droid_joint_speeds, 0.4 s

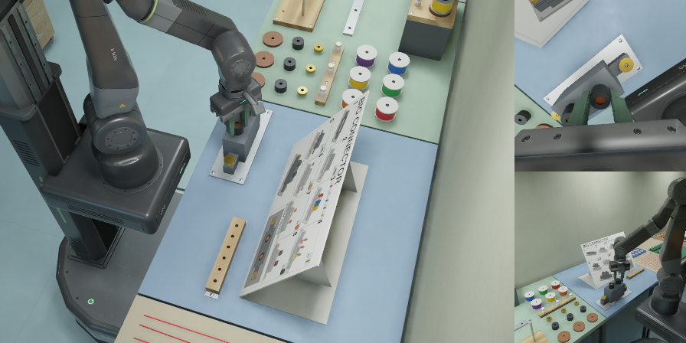R joints -39 10 121 0 48 73, 304 116 110, 0 0 -100, -56 -83 0, 30. Torso joints 378. Base. Camera 604 -683 1188, -17 53 -83, 95 30 0

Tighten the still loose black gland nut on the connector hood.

[0.00, 0.00, 0.00, 0.00, -0.01, 2.05, 1.00, 0.000, 0.000, 0.000, 0.000]
